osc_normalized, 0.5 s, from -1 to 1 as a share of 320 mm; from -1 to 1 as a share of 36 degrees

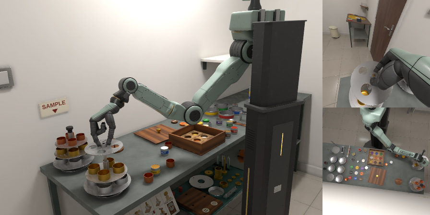R 81 743 216, -36 11 -93, 29 96 0, 10, tips 20 35 149, 21 74 151, 8 54 76, -14 52 68. Camera -949 967 657, 86 -42 -28, -44 -89 -4

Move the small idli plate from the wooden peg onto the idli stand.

[0.005, 0.009, -0.042, -0.113, 0.049, 0.002, 1.00, 0.000, 0.000, 0.000, 0.000, 0.000, 0.000, 0.000, 0.000, 0.000, 0.000, 0.000, 0.000]
